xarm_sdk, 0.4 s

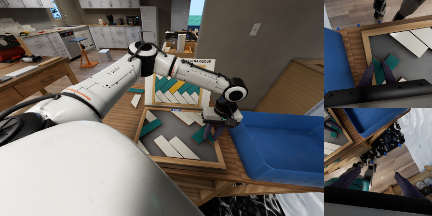R 300 -223 308, 0 0 -100, 0 -100 0, 128. L 492 112 48, 0 0 -100, -64 77 0, 32. Base. Head 46 42. Camera 128 60 494, 52 53 -67, 72 -70 0
right.set_servo_cartesian([299.9, -222.6, 308.3, -180.0, 0.0, 0.0])
right.set_gripper_position(850)
left.set_servo_cartesian([492.1, 112.1, 48.5, -179.9, -0.3, -140.3])
left.set_gripper_position(210)
base.move(0.0, 0.0, 0.0)
head.move(45.8, 42.0)

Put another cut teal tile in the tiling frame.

left.set_servo_cartesian([493.2, 111.8, 46.4, -179.8, -0.3, -140.3])
left.set_gripper_position(3)
